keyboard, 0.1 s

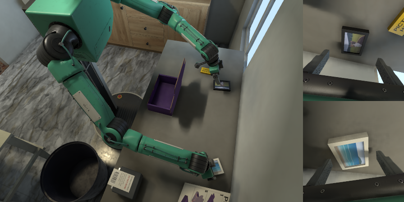R 211 956 176, 42 90 9, -20 -1 98, 97. L 341 890 700, 42 90 -8, 20 -1 98, 103. Base. Camera 1812, -7 85 52, 100 9 0

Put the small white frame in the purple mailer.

R> d2 f5 w1
